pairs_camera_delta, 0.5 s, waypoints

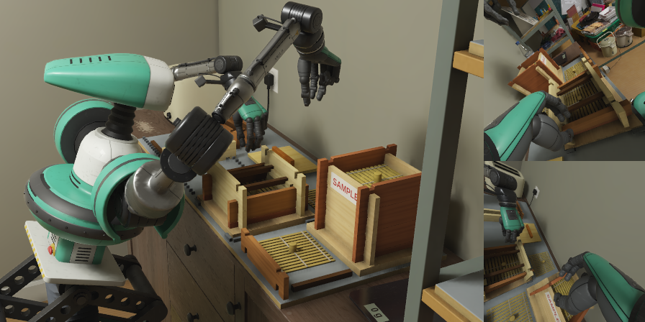R 153 -141 1441, 0 91 41, 49 -36 79, 31, tips 15 24 124, 24 70 125, 6 69 125, -10 40 66, -21 39 59. L 13 -44 1755, 1 93 37, -57 -30 76, 20, tips 15 -30 124, 23 -65 125, 6 -65 126, -10 -40 66, -21 -39 60. Base. Camera 842, 0 -91 -41

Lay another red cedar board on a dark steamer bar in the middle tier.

R: position x=+0 y=+0 z=+0 grip=+1 thumb thumb_x=+0 thumb_y=+0 thumb_z=+0 index index_x=+0 index_y=+0 index_z=+0 middle middle_x=+0 middle_y=+0 middle_z=+0 ring ring_x=+0 ring_y=+0 ring_z=-1 little little_x=+0 little_y=+0 little_z=+0 | L: position x=-8 y=-58 z=+168 rotation rx=+0.4 ry=-32.9 rz=-7.4 grip=-1 thumb thumb_x=+0 thumb_y=+0 thumb_z=+0 index index_x=+0 index_y=+0 index_z=+0 middle middle_x=+0 middle_y=+0 middle_z=+0 ring ring_x=+0 ring_y=+0 ring_z=-1 little little_x=+0 little_y=+0 little_z=+0 | base forward=+0 left=+0 turn_left=+0.0
